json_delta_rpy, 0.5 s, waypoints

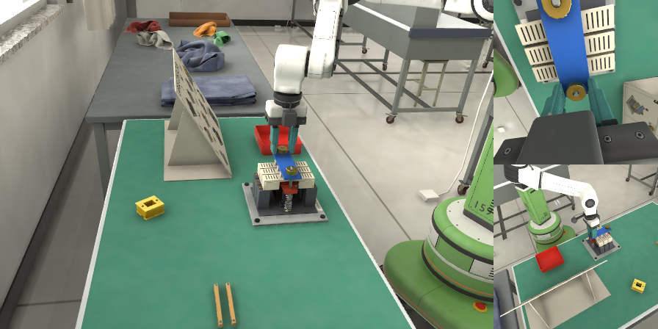R 815 -157 138, 0 0 -100, 93 -36 0, 35. Base. Camera 1409 638 639, -46 -74 -49, -86 50 4

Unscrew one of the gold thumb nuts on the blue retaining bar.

{"arm": {"position": {"x": 0.0, "y": -1.0, "z": -0.1}, "rotation": {"roll": -0.1, "pitch": 0.0, "yaw": -63.2}}}
